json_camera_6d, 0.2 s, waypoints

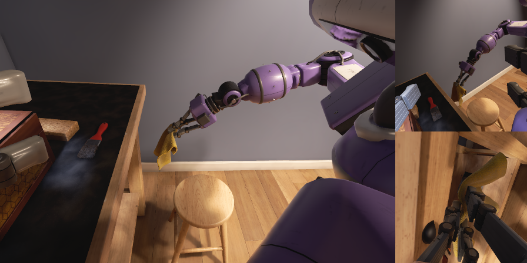R -92 -5 754, -82 50 28, 57 64 52, 4. L -191 -32 182, 43 -39 81, 89 31 -32, 128. Camera 1251, 9 -81 -58
{"right": {"position": [-0.092, -0.005, 0.754], "rotation": [-0.077, -0.582, 0.810, 0.568, 0.642, 0.515], "gripper": 0.004}, "left": {"position": [-0.191, -0.032, 0.182], "rotation": [0.128, -0.867, -0.482, 0.894, 0.311, -0.323], "gripper": 0.128}}

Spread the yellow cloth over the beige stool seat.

{"right": {"position": [-0.102, 0.043, 0.774], "rotation": [-0.074, -0.583, 0.809, 0.569, 0.642, 0.514], "gripper": 0.007}, "left": {"position": [-0.191, -0.032, 0.182], "rotation": [0.127, -0.867, -0.483, 0.893, 0.312, -0.324], "gripper": 0.128}}
